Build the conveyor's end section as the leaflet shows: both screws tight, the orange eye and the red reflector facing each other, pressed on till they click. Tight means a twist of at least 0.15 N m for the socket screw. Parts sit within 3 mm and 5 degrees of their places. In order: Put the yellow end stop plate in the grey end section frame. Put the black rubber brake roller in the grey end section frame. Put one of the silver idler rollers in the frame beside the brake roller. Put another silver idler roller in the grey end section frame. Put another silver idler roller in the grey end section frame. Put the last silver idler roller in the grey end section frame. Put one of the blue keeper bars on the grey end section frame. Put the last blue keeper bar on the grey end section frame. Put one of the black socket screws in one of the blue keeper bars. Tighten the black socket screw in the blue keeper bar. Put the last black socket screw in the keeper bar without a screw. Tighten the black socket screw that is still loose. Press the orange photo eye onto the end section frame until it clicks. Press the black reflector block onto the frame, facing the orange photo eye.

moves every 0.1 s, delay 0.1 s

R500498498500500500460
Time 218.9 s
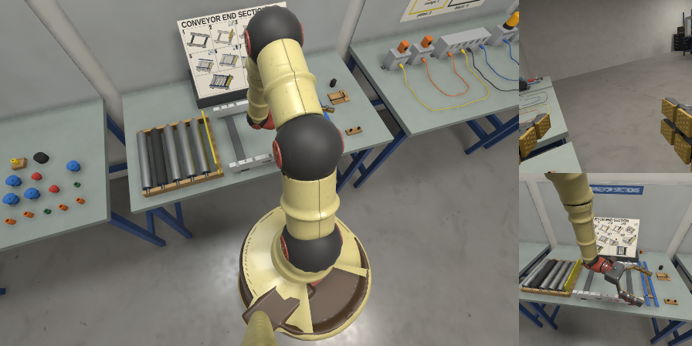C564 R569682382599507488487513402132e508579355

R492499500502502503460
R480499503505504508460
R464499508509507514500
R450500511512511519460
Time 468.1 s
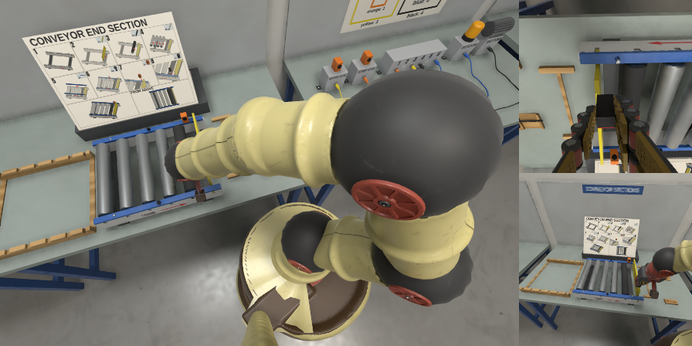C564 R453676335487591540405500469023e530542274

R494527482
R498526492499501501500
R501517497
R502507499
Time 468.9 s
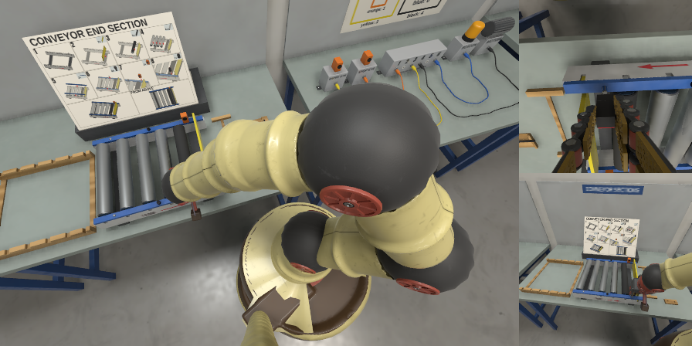C564 R450687328488591539404500471023e524547276

hold
R502498501
R503498501
hold
hold
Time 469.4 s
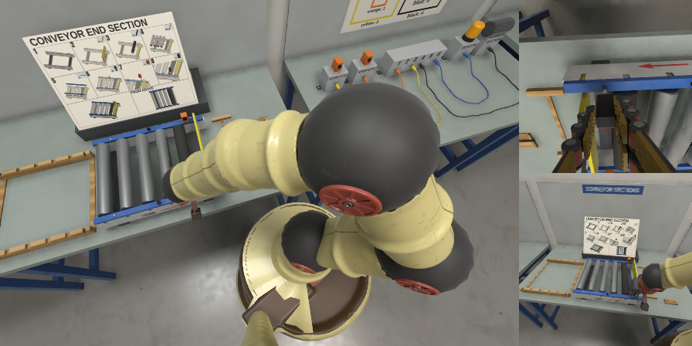C564 R451687329488591539404500471023e524547276

hold
R501503500
R501508501
R501510501
R501509500
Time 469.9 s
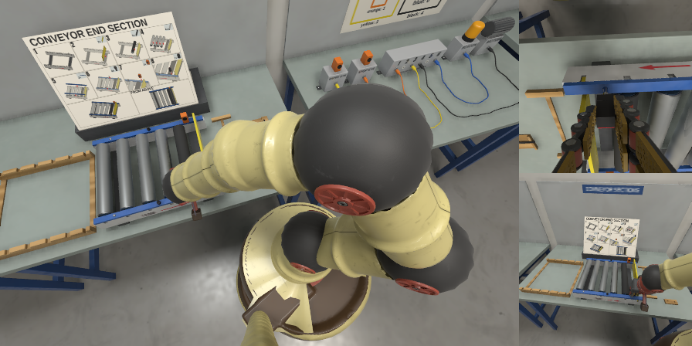C564 R451689329488591539404500471023e523548276

R501507499
R501505500
hold
R502500500
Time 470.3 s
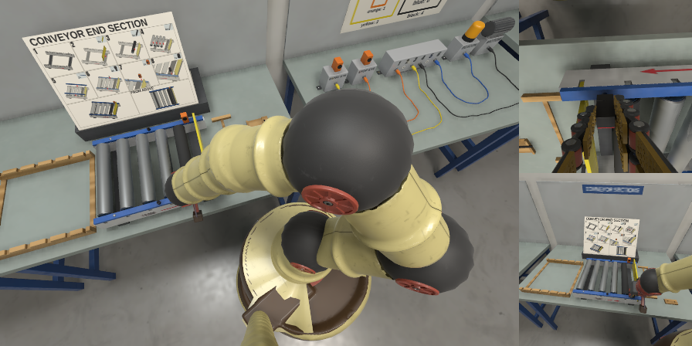C564 R450693329488591539404500471023e521550277

hold
hold
R501501500
R501504500e492501504
R501505500
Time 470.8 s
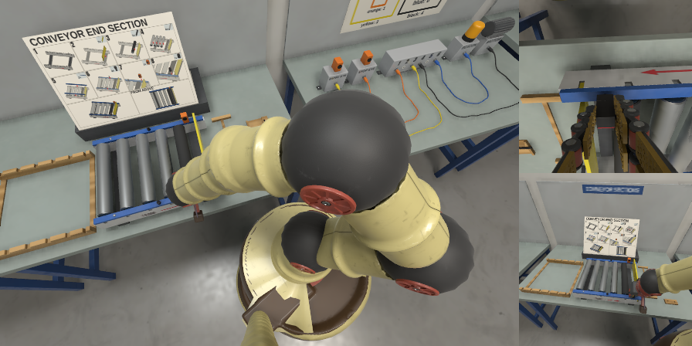C564 R451694329488591539404500471023e521550277

R501504500
R502503500
R502504500
hold
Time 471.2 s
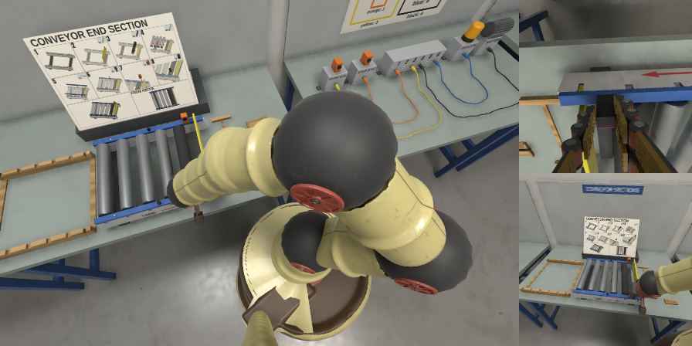C564 R450696329488591539404500471023e519551278

hold
R502500500
R502497500
hold
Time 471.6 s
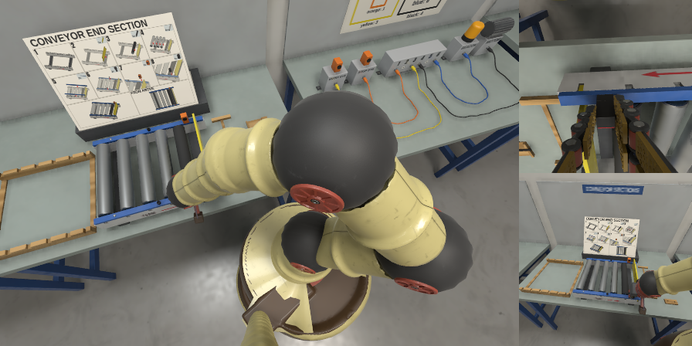C564 R450696329488591539404500471023e519551278

R502496500500500500500
hold
hold
R501498500
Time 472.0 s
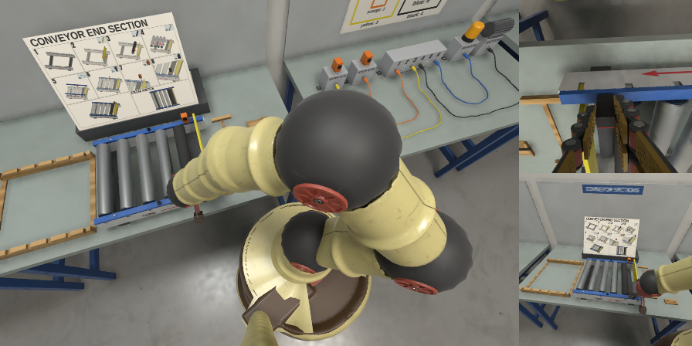C564 R451695329488591539404500471023e519551278

R501496500
R501495500
R502495500
R502496500
hold
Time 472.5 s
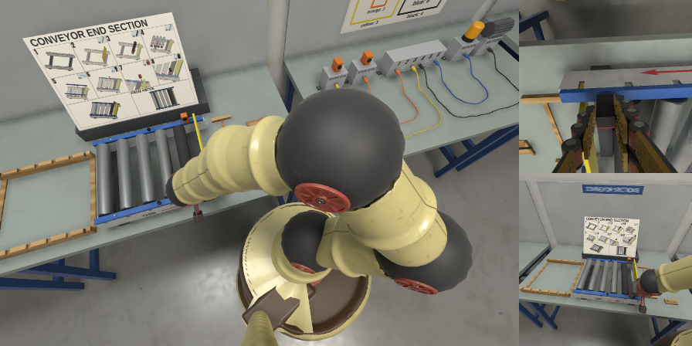C564 R451694329488591539404500471023e520550277

hold
hold
R501502500
R501505500
R501505500
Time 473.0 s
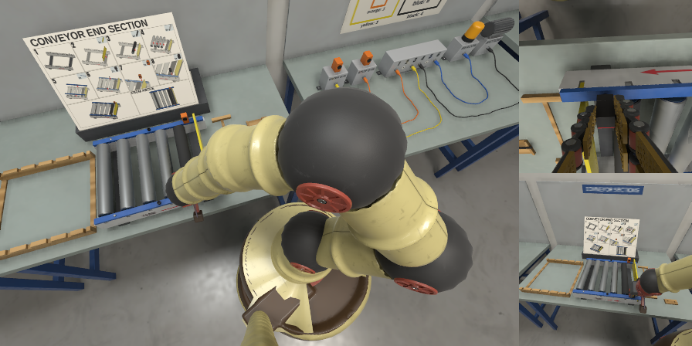C564 R451694329488591539404500471023e520550278

R502504500
R502504500
R502505500
R502506500
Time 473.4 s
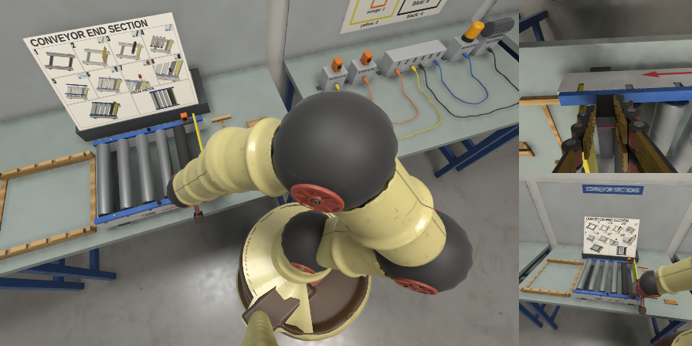C564 R450696329488591539404500471023e519551278

hold
hold
R502501500
R502498500
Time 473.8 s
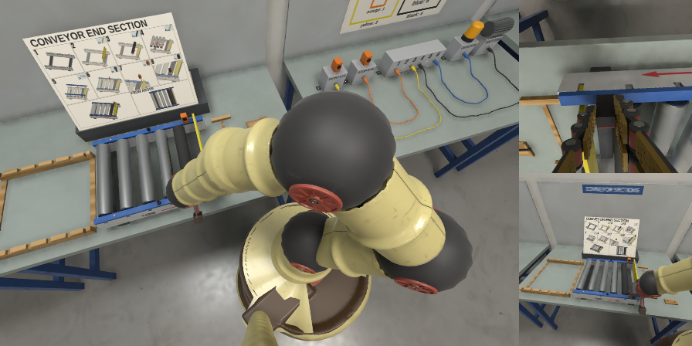C564 R450696329488591539404500471023e518551278

R502497500
hold
hold
R502498500500500500514
R502498500500500500505
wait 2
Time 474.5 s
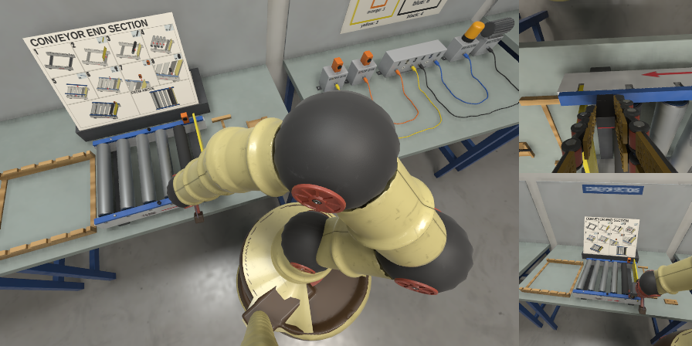C564 R451696329488591539404500471023e519551278

hold
hold
R501499500
hold
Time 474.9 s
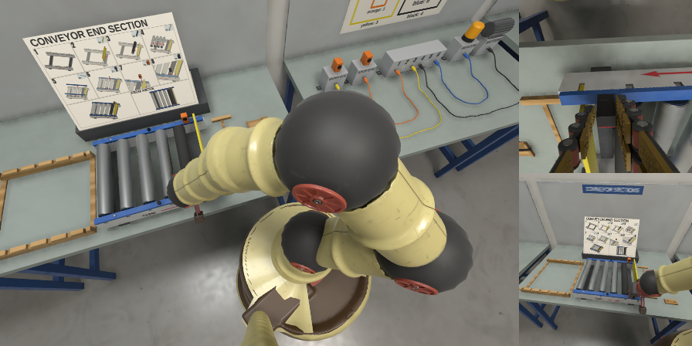C564 R451696329488591539404500471028e519551278

hold
hold
R502493500
R502485500
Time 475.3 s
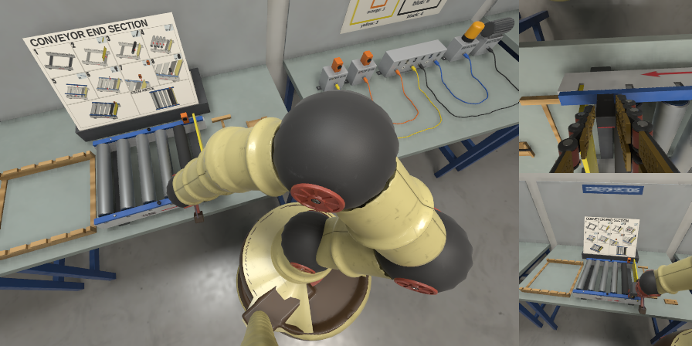C564 R451696329488591539404500471028e519551278

R501474500
R501464500
R501456500
R501453500500500500532
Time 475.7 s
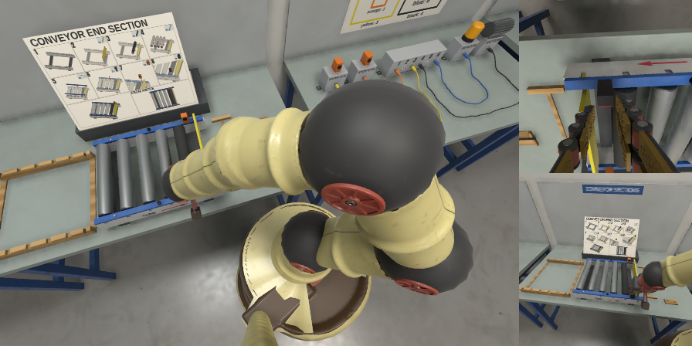C564 R451684329488591539404500471028e525546276

R501457500
R501464500
R501475500
R501484500
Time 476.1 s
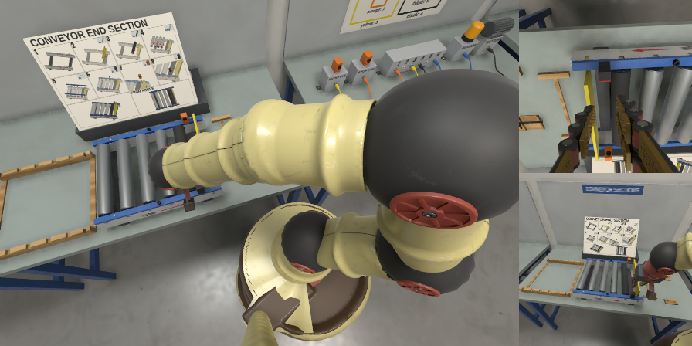C564 R450668329487591539404499471030e534540272

R501492501
hold
hold
hold
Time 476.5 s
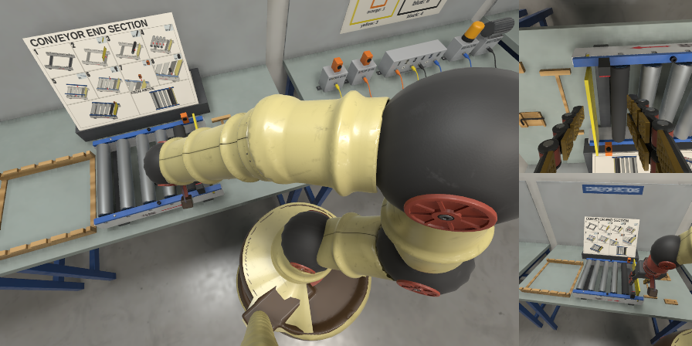C564 R450665329488591539404500471060e536539271

R502498499
hold
hold
hold
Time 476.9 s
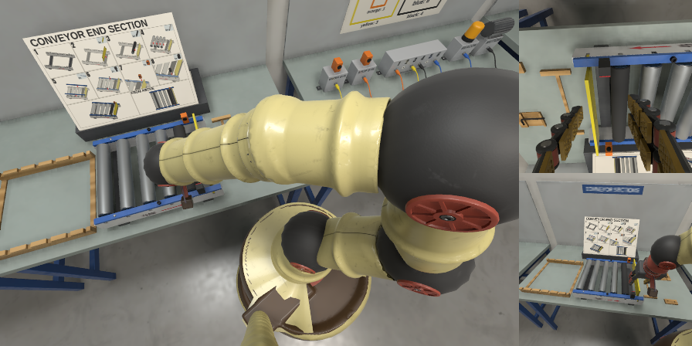C564 R451665329488591539404500471060e536539271

hold
hold
hold
hold
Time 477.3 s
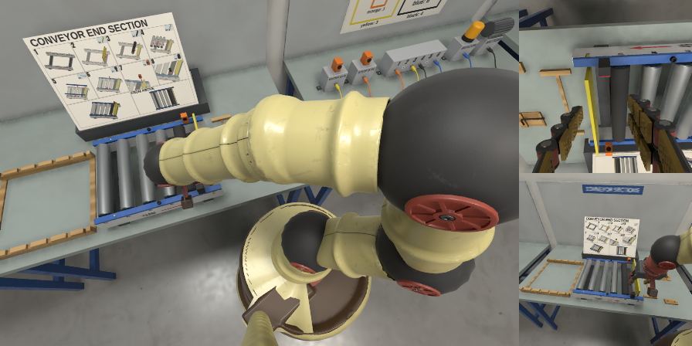C564 R451665329488591539404500471060e536539271

hold
hold
hold
hold
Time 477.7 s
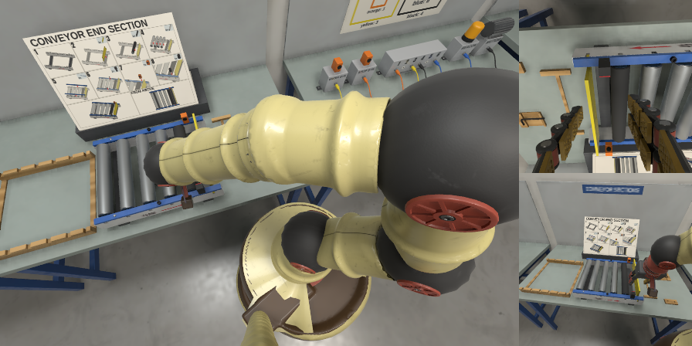C564 R451665329488591539404500471060e536539271

done
